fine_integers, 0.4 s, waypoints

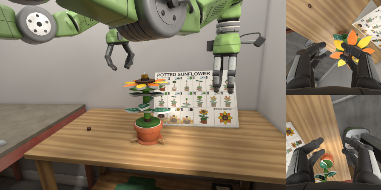R 455 -337 279, 0 0 -100, -100 1 0, 49, tips 18 -33 147, 18 32 147, -18 32 146, -18 -32 147. L 497 69 339, 1 -1 -100, 74 -67 1, 38, tips 18 27 147, 18 -27 147, -18 -27 147, -18 27 147. Base. Camera -102 -366 402, 84 47 -26, 47 -88 -7
45526,-33663,27880,22114,-22310,-44,4909,1825,-3282,14690,1843,3228,14666,-1842,3183,14614,-1842,-3216,14654,49705,6930,33901,28573,12768,67,3821,1850,2731,14657,1842,-2690,14695,-1842,-2679,14667,-1842,2672,14658,0,0,0

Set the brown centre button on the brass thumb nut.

45561,-33667,27868,22108,-22305,-36,4912,1825,-3291,14689,1842,3282,14666,-1842,3202,14613,-1842,-3246,14659,49398,17867,22802,25316,18574,29,3852,1850,2812,14629,1842,-2763,14699,-1842,-2653,14648,-1842,2644,14639,8,3,0
